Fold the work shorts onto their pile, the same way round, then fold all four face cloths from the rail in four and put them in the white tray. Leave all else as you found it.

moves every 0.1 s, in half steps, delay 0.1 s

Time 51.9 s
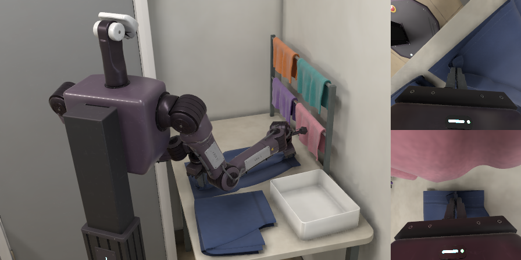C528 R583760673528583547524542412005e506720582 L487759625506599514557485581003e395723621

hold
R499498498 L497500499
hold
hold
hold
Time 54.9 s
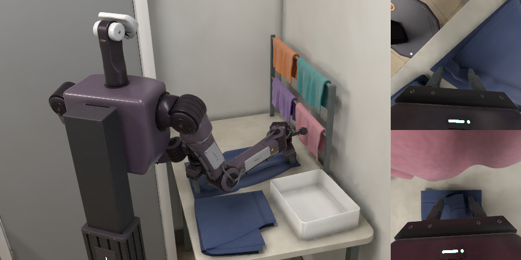C528 R583760670529585544524539411060e506720581 L487759623509599514557483581060e393723621

R498498479490502498500 L501500484501500493500
R497498477490502498500 L501498484501500493500
R498496474490502498500 L500498482501500493500
R499498473490502498500 L500500482502500490500
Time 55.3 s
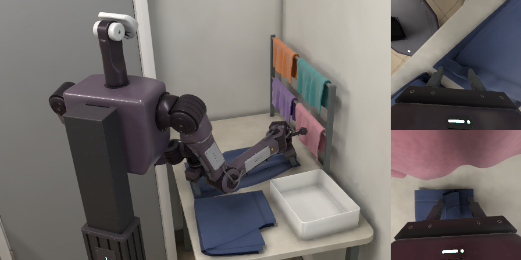C528 R583760666530587538522532408060e506720579 L488759620514598515556480580060e392723621

R499498473488502499500 L501500481502502490500
R499498473488502499500 L501498481503502492500
R498498474491502500500 L501498481501500493500
R498498474493502499500 L499496480501500493500
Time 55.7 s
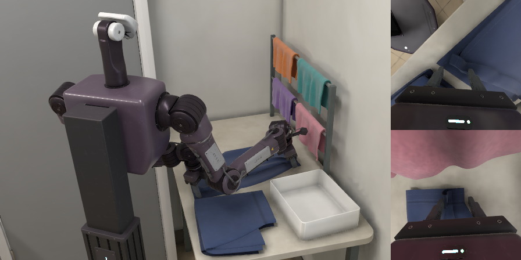C528 R583760660531590530521524405060e507720577 L489760616520597516555475580060e390723623

R498496474493500499500 L499492480503500492500
R499494476493500499500 L500490482503500492500
R498496479495502498500 L501490484501500493500
R499496480495502498500 L501490484501502493500
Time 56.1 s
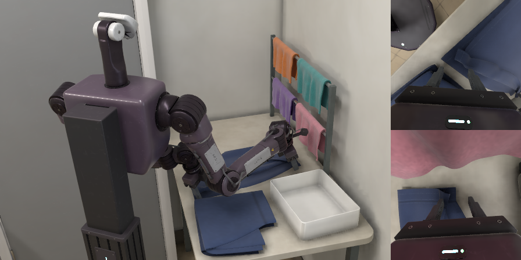C528 R583759654532591525520519404060e506721575 L489758612526595518553471579060e389723625

R500494482495500498500 L499490485501502493500
R501494484496500500500 L498490488500500496500
R498496488496500500500 L499490489500500496500
R498498492
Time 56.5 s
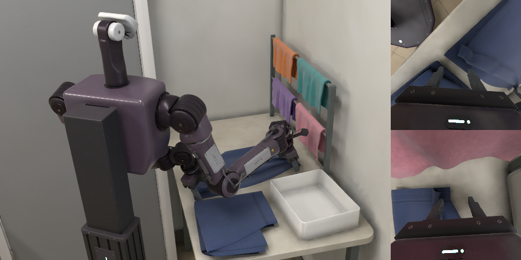C528 R583759651533592522520516403060e506721574 L489756609530594518553468579060e389723627

L498498496
hold
hold
hold
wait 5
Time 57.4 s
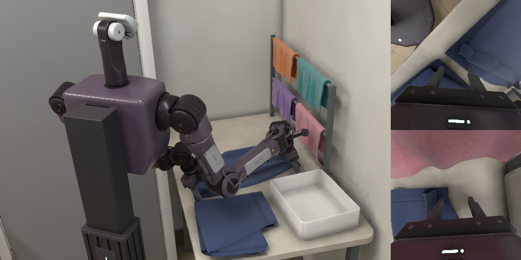C528 R583759650533592521520515403060e506721574 L489756609531593518553468579060e389723627

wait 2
Re512496496
Re523492492
Re528488492
Re529486491
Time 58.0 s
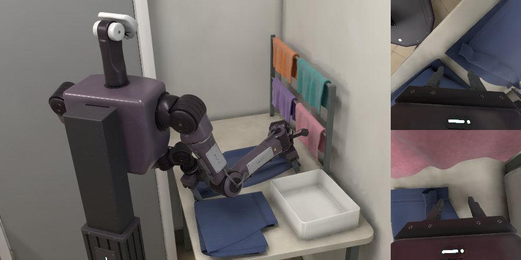C528 R583759650533592521520515403060e510720572 L489756609531594518553468579060e389723627

Re532486492
R497496499e534484491
Re537482489
Re539478488
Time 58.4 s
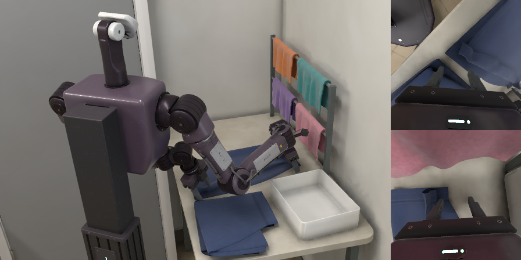C528 R583759650533592521520515403060e517716570 L489756609531594518553468579059e388723627

Re541476488
Re543472487
Re544468486
Re544466486
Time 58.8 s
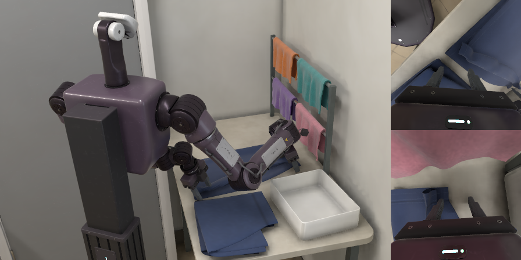C528 R583759650533592521520515403060e526710566 L489756609531594518553468579060e388723627

Re543464487
Re544460488
Re542456489
Re538456491
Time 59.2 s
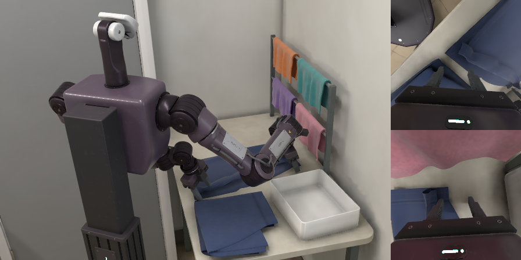C528 R583759650533592521520515403060e536701563 L489756609531594518553468579060e388723627

Re537456494
Re536454495
Re531454499
Re528456501
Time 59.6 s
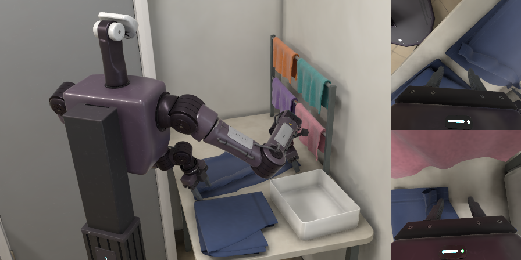C528 R583759650533592521520515403060e543691562 L489756609531593518553468579060e388723627

Re526458502
Re522460504
Re519462506
Re517464507
